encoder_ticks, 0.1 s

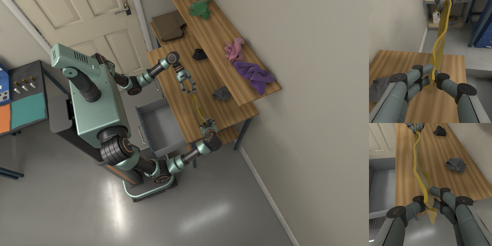R joints 16 11 103 58 -96 23, 526 -123 1033, 20 72 -66, 98 -15 14, 0, tips 0 -7 147, 12 7 148, -12 6 147. L joints 16 9 104 56 -97 24, 525 112 1038, 20 -72 -66, -98 -15 -14, 0, tips 0 8 146, 12 -3 147, -12 -4 147. Torso joints 807. Base. Camera 277 -608 2148, 10 43 -90, 93 -35 -6
2231,2177,3222,2710,952,2308,0,0,-7,147,12,7,148,-12,6,147,2233,2154,3233,2687,941,2318,0,0,8,146,12,-3,147,-12,-4,147,807,0,0,2048

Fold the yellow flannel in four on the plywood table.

2228,2150,3230,2684,944,2310,0,0,19,132,12,-15,137,-12,-13,138,2232,2183,3237,2717,947,2323,0,0,-15,133,12,14,137,-12,15,138,807,0,0,2048
